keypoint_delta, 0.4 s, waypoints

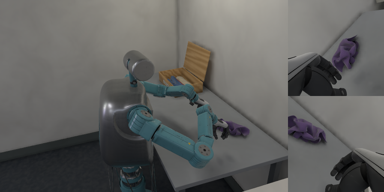R 368 852 1118, 0 100 0, 99 0 16, 21, tips 15 29 124, 21 65 125, 4 65 125. L 327 853 1362, 0 100 0, -99 0 -16, 21, tips 15 -29 124, 21 -64 125, 4 -65 125. Base. Camera 963, -4 44 90, 100 8 0

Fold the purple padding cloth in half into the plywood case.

R500508500496500499505500501t500499500i500500500m500500500 L500508500496500499504500501t500500500i500500500m500500500 B500500500
